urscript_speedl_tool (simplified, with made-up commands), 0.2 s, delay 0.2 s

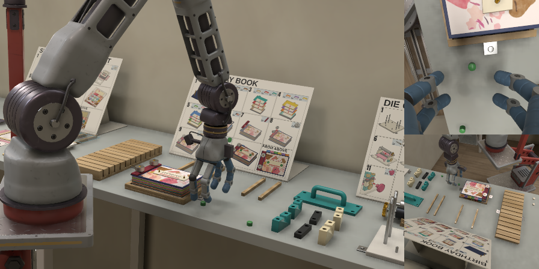R 54 514 1307, 0 100 0, 56 0 83, 70, tips 18 -47 147, 18 39 141, -18 39 141, -18 -40 143. Base. Camera 557, 2 27 96, 100 -6 0

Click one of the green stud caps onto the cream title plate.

speedl(in_tool([0.003, -0.001, 0.001, 0.00, 0.00, 0.00]), a=5)
rq_move(170)
set_thumb([0.000, 0.033, -0.039])
set_index([0.000, -0.035, 0.001])
set_middle([0.000, -0.035, 0.001])
set_ring([0.000, 0.034, 0.000])
set_base([0.000, 0.000, 0.00])
